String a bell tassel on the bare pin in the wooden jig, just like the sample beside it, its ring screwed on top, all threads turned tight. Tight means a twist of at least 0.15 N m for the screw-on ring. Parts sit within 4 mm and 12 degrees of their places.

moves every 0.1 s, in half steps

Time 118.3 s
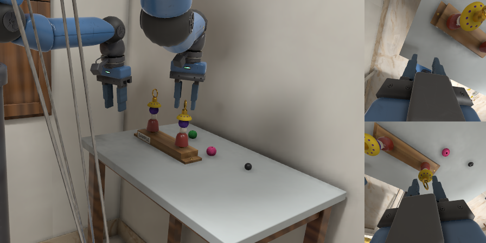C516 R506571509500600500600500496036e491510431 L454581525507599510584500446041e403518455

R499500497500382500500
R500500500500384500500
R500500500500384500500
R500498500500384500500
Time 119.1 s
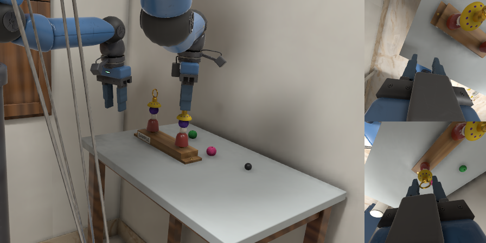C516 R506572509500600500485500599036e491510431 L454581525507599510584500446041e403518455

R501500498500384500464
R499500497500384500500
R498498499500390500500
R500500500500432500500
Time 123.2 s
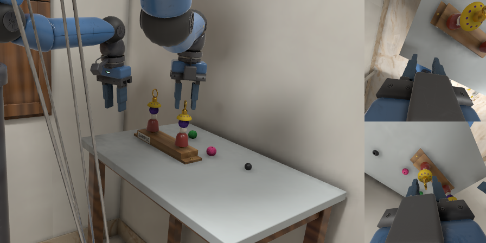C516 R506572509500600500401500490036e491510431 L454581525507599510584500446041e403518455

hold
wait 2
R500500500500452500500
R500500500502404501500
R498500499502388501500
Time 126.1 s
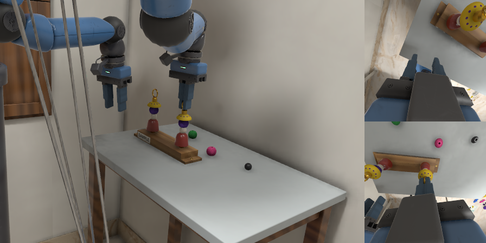C516 R506572509500600500579500438004e491510431 L454581525507599510584500446041e403518455

R498500499500554500500
R498500499499554502500
R500500500499552502500
R498500499499552502500
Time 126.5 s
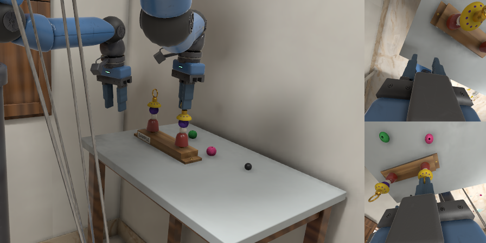C516 R506572509500600500549500413004e491510431 L454581525507599510584500446041e403518455

R498500499499554502500
R498500499500554500500
R498500499500552500500
R498500499499540502500
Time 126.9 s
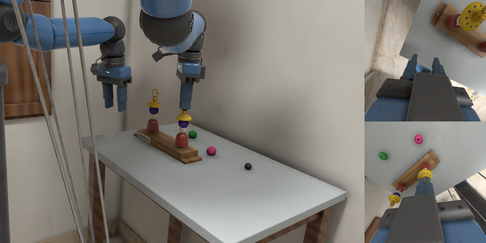C516 R506572509501600500513500401004e491510430 L454581525507599510584500446041e403518455

R498500499499526502500
R498500499500520500500
R497500501500518500500
R497500501500518500500
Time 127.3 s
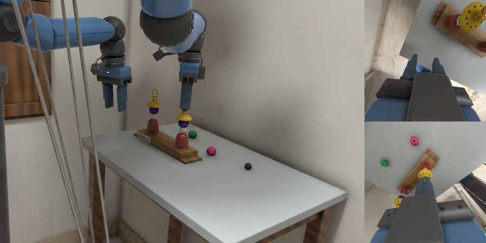C516 R506572509500600500499500400004e491510431 L454581525507599510584500446041e403518455

R497500501500520500500
R498500499500520500500
R498500499500520500500
R498500499499520502500
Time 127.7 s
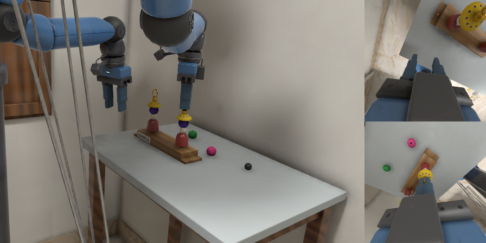C516 R506572509500600500486500401004e491510430 L454581525507599510584500446041e403518455

R497500501500520500500
R500500500500498500500
hold
hold
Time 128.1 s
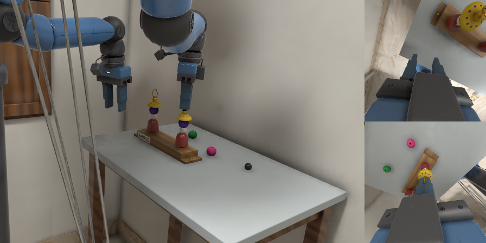C516 R506572509500600500485500401004e491510430 L454581525507599510584500446041e403518455

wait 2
R498500499500502500540
R498500499500502500540
R500500500500500500540
R500500500500500500540
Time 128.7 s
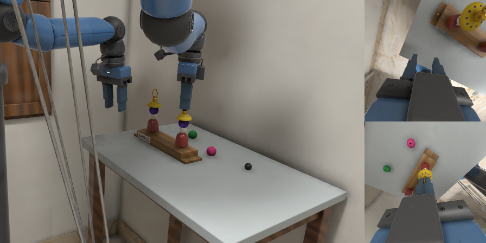C516 R506572509500600500486500401012e491510430 L454581525507599510584500446041e403518455

R500500500500502500540
hold
R500498500
hold
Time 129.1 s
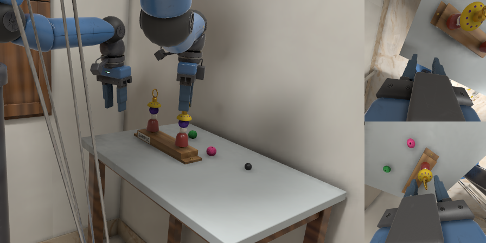C516 R506572509500600500485500401045e491510430 L454581525507599510584500446041e403518455

R500498500
R500480500
R500456500
R502440496
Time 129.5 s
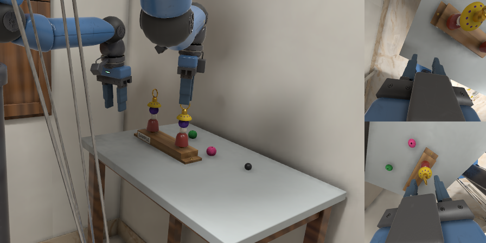C516 R506565509500600500485500401045e491510430 L454581525507599510584500446041e403518455

R506434489
R517442477
R527456467
R531472462
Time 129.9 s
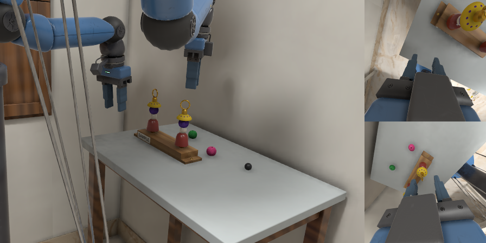C516 R510554504500600501485501401045e492511428 L454581525507599510584500446041e403518455

R531486462
R520496474
hold
hold
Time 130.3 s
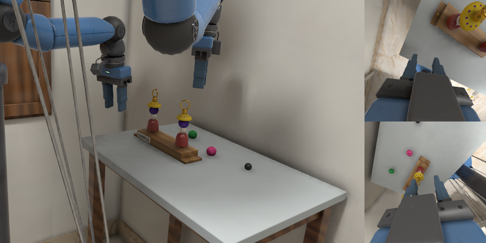C516 R514553499500600500485500401045e493513424 L454581525507599510584500446041e403518455

hold
hold
hold
hold
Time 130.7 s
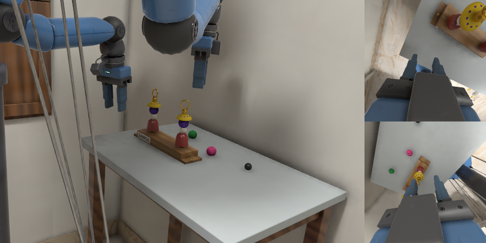C516 R514553499500600500485500401045e493513424 L454581525507599510584500446041e403518455

hold
hold
hold
hold
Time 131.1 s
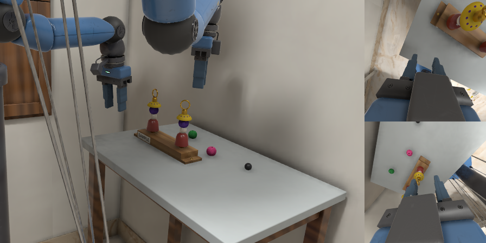C516 R514553499500600500485500401045e493513424 L454581525507599510584500446041e403518455

hold
hold
hold
hold
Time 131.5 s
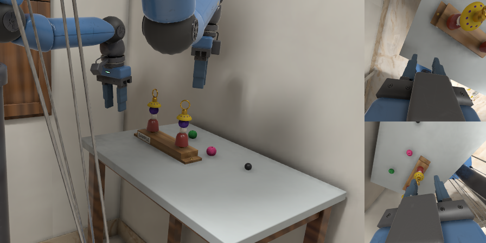C516 R514553499500600500485500401045e493513424 L454581525507599510584500446041e403518455

done
